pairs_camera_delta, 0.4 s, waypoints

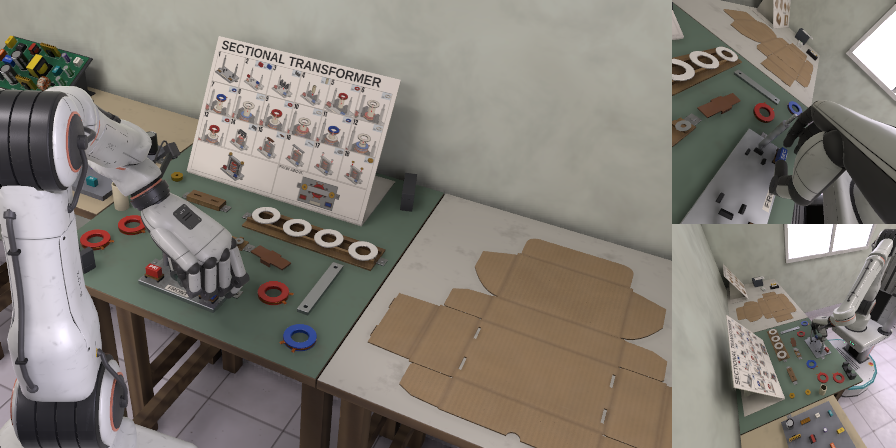R -223 118 1307, -4 82 58, 90 28 -33, 15, tips 24 41 154, 25 92 157, 9 62 104, -14 58 93, -30 56 84. Base. Camera 899, 5 -81 -58

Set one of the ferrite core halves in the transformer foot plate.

position x=+1 y=-11 z=-9 rotation rx=+0.0 ry=-0.1 rz=+0.0 grip=-1 thumb thumb_x=+0 thumb_y=+0 thumb_z=+0 index index_x=+0 index_y=+0 index_z=+0 middle middle_x=-1 middle_y=+0 middle_z=+1 ring ring_x=-1 ring_y=-1 ring_z=+1 little little_x=+0 little_y=+0 little_z=+0
